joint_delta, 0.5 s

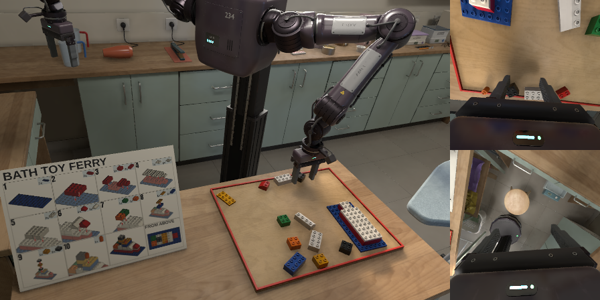R joints -34 140 25 90 -68 40 124, 512 -369 362, 0 0 -100, 0 -100 0, 110. L joints 52 113 -107 130 -38 -18 -25, 154 421 67, 0 0 -100, 86 -50 -1, 63. Torso joints 850. Base. Camera 1053 685 779, -68 -46 -57, -60 79 8

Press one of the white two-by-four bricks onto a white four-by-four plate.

R502499500502499499500500 L493409466558517384613500 B500500500
